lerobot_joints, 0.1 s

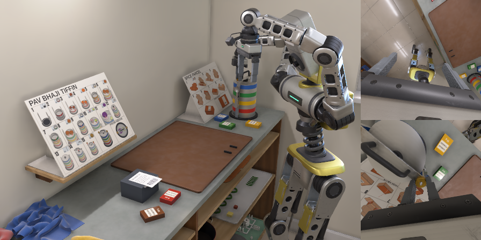R joints 48 139 -68 93 121 -81 137, 99 -636 256, 1 0 -100, -2 100 0, 25. L joints 158 13 -130 67 -26 106 -141, 389 109 507, 0 0 -100, 0 -100 0, 110. Torso joints 477. Base. Camera 1001 1452 928, -24 -89 -38, -97 26 0
{"right_j1.pos": 47.7, "right_j2.pos": 139.1, "right_j3.pos": -67.7, "right_j4.pos": 93.0, "right_j5.pos": 120.6, "right_j6.pos": -80.9, "right_j7.pos": 136.8, "right_grip.pos": 23, "left_j1.pos": 157.9, "left_j2.pos": 12.7, "left_j3.pos": -129.7, "left_j4.pos": 66.7, "left_j5.pos": -25.9, "left_j6.pos": 106.3, "left_j7.pos": -141.1, "left_grip.pos": 100, "t1.pos": 476.7, "forward.pos": 0.0, "left.pos": 0.0, "turn_left.pos": 0.0}

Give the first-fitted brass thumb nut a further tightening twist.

{"right_j1.pos": 46.0, "right_j2.pos": 139.7, "right_j3.pos": -68.0, "right_j4.pos": 93.1, "right_j5.pos": 122.1, "right_j6.pos": -79.6, "right_j7.pos": 146.0, "right_grip.pos": 0, "left_j1.pos": 158.0, "left_j2.pos": 12.7, "left_j3.pos": -129.7, "left_j4.pos": 66.7, "left_j5.pos": -25.9, "left_j6.pos": 106.3, "left_j7.pos": -141.1, "left_grip.pos": 100, "t1.pos": 476.7, "forward.pos": 0.0, "left.pos": 0.0, "turn_left.pos": 0.0}
